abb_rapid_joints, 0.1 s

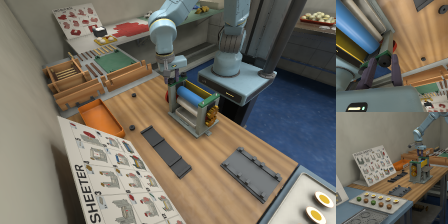R joints -27 25 -32 112 4 56 82, 505 18 197, -1 2 -100, 92 -38 -2, 34. Torso joints 539. Base. Camera 816 449 539, -41 -58 -70, -78 62 -6
MoveAbsJ [-26.6,25.4,-31.9,112.4,4.0,56.1,81.9], vmax, fine, tool0;
g_MoveTo 34.3;
Set_torso [539.1];
Set_base [0.0,0.0,0.0];

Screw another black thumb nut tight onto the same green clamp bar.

MoveAbsJ [-21.8,24.4,-24.1,112.0,-1.0,55.4,59.4], vmax, fine, tool0;
Set_base [0.0,0.2,0.0];
